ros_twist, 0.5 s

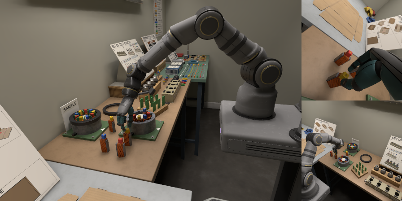R 523 178 907, -1 0 -100, 25 97 0, 12, tips 13 22 105, 13 56 106, 6 36 62. Base. Camera 223 745 1274, 30 -87 -38, -95 -31 -5

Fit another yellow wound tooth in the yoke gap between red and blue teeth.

twist: {linear: {x: -0.001, y: 0.001, z: -0.012}, angular: {x: 0.00, y: 0.00, z: 0.00}}
gripper: {position: 0.000}
thumb: {thumb_x: 0.000, thumb_y: 0.015, thumb_z: 0.000}
index: {index_x: 0.004, index_y: -0.022, index_z: -0.002}
middle: {middle_x: 0.000, middle_y: 0.000, middle_z: 0.000}
cmd_vel: {linear: {x: 0.000, y: 0.000}, angular: {z: 0.000}}
